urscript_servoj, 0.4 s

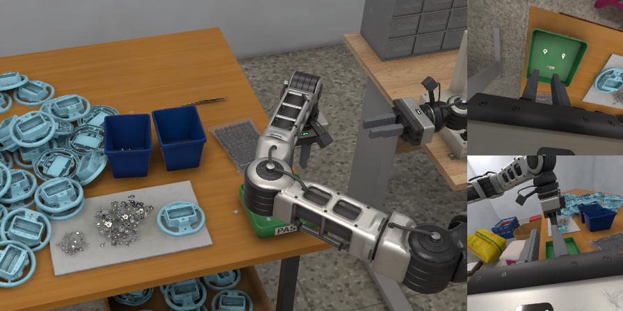R joints 62 23 -67 83 -36 38 -79, 490 103 238, 0 100 0, 100 0 0, 23. L joints 93 46 -90 84 91 -92 38, 511 262 154, 1 0 -100, 0 100 0, 23. Torso joints 326. Camera -650 806 1304, 71 -24 -66, -30 -95 3
servoj([1.0766, 0.4055, -1.1654, 1.4468, -0.6340, 0.6581, -1.3704]) # right
rq_move(202) # right
servoj([1.6181, 0.8092, -1.5646, 1.4692, 1.5961, -1.6055, 0.6601]) # left
rq_move(202) # left
set_torso([0.326])

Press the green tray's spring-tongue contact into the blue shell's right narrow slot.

servoj([1.0740, 0.4055, -1.1640, 1.4477, -0.6352, 0.6585, -1.3716]) # right
servoj([1.6167, 0.8100, -1.5643, 1.4707, 1.5952, -1.6044, 0.6608]) # left
set_torso([0.280])
